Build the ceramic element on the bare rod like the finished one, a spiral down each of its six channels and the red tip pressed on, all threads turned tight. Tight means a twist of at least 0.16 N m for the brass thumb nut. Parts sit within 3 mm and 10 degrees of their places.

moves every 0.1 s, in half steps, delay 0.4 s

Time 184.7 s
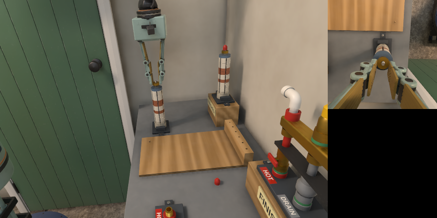C528 R485574461500600500402500522026e423393433

R503498497500542498500
hold
R500498500500504500500
hold
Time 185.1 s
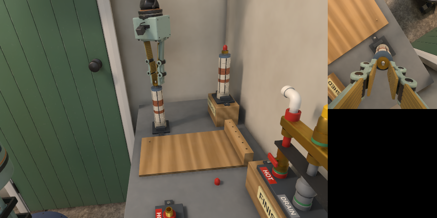C528 R487574460500600500431499572026e424394432

hold
R500498500500500500510
hold
hold
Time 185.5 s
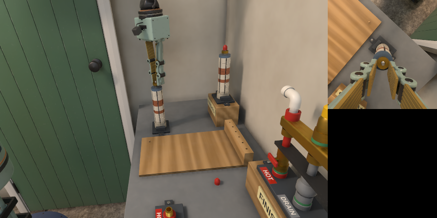C528 R487574460500600500441500581026e423394432

hold
hold
R500500500
R500500500500494500500
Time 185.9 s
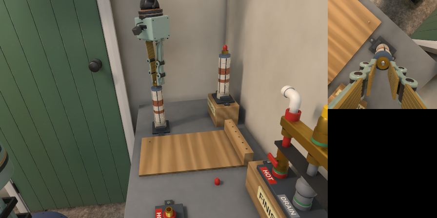C528 R487574460500600500441500581036e423394432

R498500501500476500500
R497500503500454500500
R495500505500434500500
R493500504500424500500
R493500502500420500500
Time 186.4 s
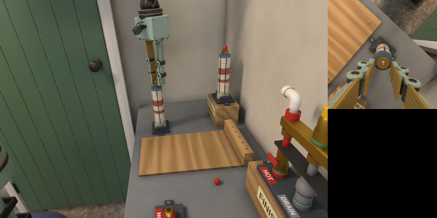C528 R487574460500600500438500578036e423394432

R493500502500420500500
R492500500500420500500
R492500500500420500500
R494500500500420500500
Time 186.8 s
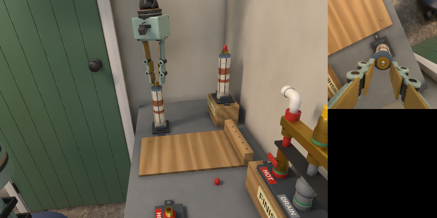C528 R486574461500600500407500537036e423393433

R494500499500420500500
R493500496500422500500
R493500494500422500500
R495500495500422500500
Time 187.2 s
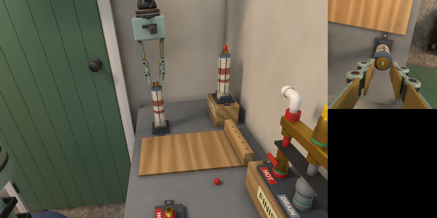C528 R484574461500600500403500476036e422393433

R496500493500424500500
R496500493500424500500
R498500493500422500500
R500500494500422500500
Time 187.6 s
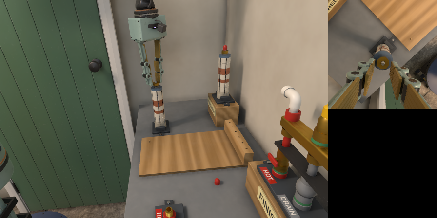C528 R483574460500600500440501420036e421392433

R500500492500424500500
R502500492500424500500
R502500492498422500500
R504500493498422500500
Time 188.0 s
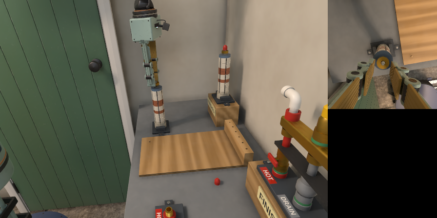C528 R482574459500600501496501400036e421391432

R503500495500424500500
R505500495500424500500
R505500495500422500500
R507500496500420500500
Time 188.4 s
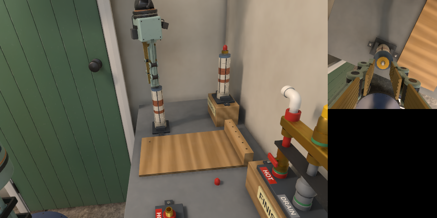C528 R482574457500600500546500411036e422391431

R507500496500420500500
R506502500500420500500
R508500502500420500500
R508500500499420498500
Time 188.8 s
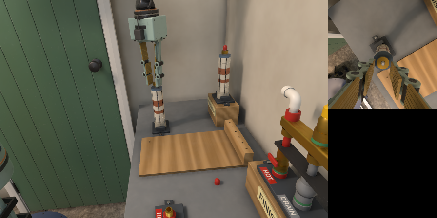C528 R484574456500600501592501460036e422392430

R508500502500420498500
R505500503500422500500
R507500504500422500500
R507500506500420500500
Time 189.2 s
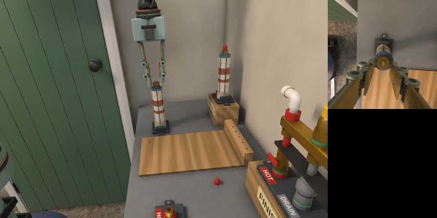C528 R486574456500600500598500521036e423393430

R505500505500420500500
R502500507500420498500
R502498507500420498500
R502498507500422500500
